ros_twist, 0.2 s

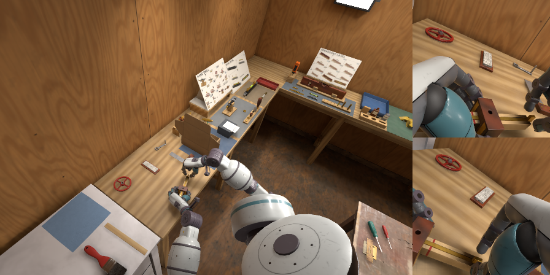R 321 -636 57, 11 1 -99, 90 -42 10, 6, tips 21 39 153, 24 77 155, 9 54 91. L 356 -529 32, -26 -79 -55, -95 30 1, 50, tips 22 -22 153, 29 -92 154, 6 -92 154. Base. Camera 370 128 1191, -11 -69 -72, -99 5 11

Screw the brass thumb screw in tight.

right_twist: {linear: {x: -0.001, y: 0.002, z: 0.011}, angular: {x: 0.00, y: 0.00, z: 0.00}}
right_gripper: {position: 0.006}
right_thumb: {thumb_x: 0.000, thumb_y: 0.000, thumb_z: 0.000}
right_index: {index_x: 0.000, index_y: 0.000, index_z: 0.000}
right_middle: {middle_x: 0.000, middle_y: 0.000, middle_z: 0.000}
left_twist: {linear: {x: 0.000, y: 0.000, z: 0.000}, angular: {x: 0.00, y: 0.00, z: 0.00}}
left_gripper: {position: 0.035}
left_thumb: {thumb_x: 0.000, thumb_y: 0.000, thumb_z: 0.000}
left_index: {index_x: 0.000, index_y: 0.000, index_z: 0.000}
left_middle: {middle_x: 0.000, middle_y: 0.000, middle_z: 0.000}
cmd_vel: {linear: {x: 0.000, y: 0.000}, angular: {z: 0.00}}
